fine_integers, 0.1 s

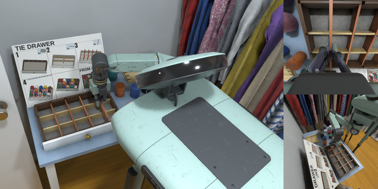R 556 -4 72, 0 0 -100, 20 98 0, 5. Base. Camera -184 469 1056, 49 -50 -72, -61 -78 12
55599,-390,7246,-3142,-31253,67,512,0,0,0

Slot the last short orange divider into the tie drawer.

55599,-390,6646,-3137,-31258,69,1,3,-1,0
